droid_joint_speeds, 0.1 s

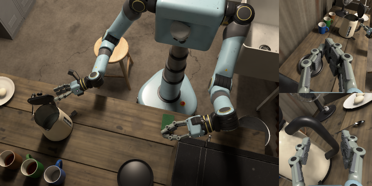R joints 6 30 102 -41 -67 -79, 516 -584 949, 54 -82 -18, -77 -39 -50, 62. L joints 65 -5 73 55 -89 142, 673 4 1225, 35 -87 -36, -92 -39 3, 0. Torso joints 435. Camera 952 -24 2104, -43 -11 -90, -24 97 0

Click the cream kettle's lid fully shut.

[0.17, 0.07, -0.35, 0.05, 0.21, 0.08, 0.40, 0.00, 0.00, -0.01, 0.00, 0.00, 0.00, 1.00, 0.000]
